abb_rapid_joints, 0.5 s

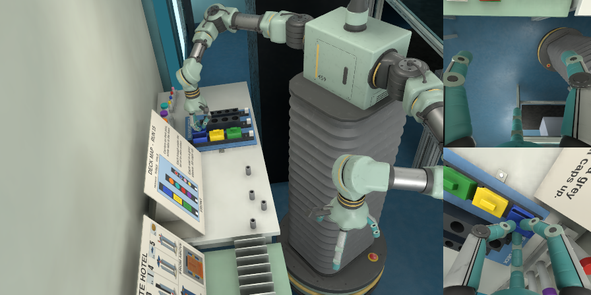R joints 88 75 -114 105 109 -73 80, 397 -428 105, 1 12 -99, 86 -50 -5, 9, tips 0 -11 145, 12 7 146, -11 6 146. L joints 83 65 -75 105 -133 124 -93, 455 382 270, 0 0 -100, 0 -100 0, 142, tips 0 82 147, 71 -41 147, -71 -41 147. Torso joints 511. Base. Camera 962 723 1136, -36 -64 -67, -81 57 -11
T_ROB_R: MoveAbsJ [88.4,74.9,-113.8,104.9,108.7,-72.7,79.8], vmax, fine, tool0;
T_ROB_R: g_MoveTo 9.0;
T_ROB_R: Set_thumb [0.0,-10.8,145.5];
T_ROB_R: Set_index [12.2,6.7,145.9];
T_ROB_R: Set_middle [-11.1,6.2,146.4];
T_ROB_L: MoveAbsJ [83.4,64.7,-74.9,105.0,-133.4,123.6,-93.2], vmax, fine, tool0;
T_ROB_L: g_MoveTo 142.1;
T_ROB_L: Set_thumb [0.0,82.0,146.6];
T_ROB_L: Set_index [71.1,-41.0,146.5];
T_ROB_L: Set_middle [-71.1,-41.1,146.5];
Set_torso [510.9];
Set_base [0.0,0.0,0.0];

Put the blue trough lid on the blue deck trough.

T_ROB_R: MoveAbsJ [87.0,74.4,-113.9,104.4,107.5,-71.1,79.3], vmax, fine, tool0;
T_ROB_R: g_MoveTo 0.0;
T_ROB_R: Set_thumb [0.0,-7.7,144.4];
T_ROB_R: Set_index [2.3,4.6,141.8];
T_ROB_R: Set_middle [-1.3,2.9,141.5];
T_ROB_L: MoveAbsJ [83.4,64.8,-74.9,105.1,-133.4,123.6,-93.1], vmax, fine, tool0;
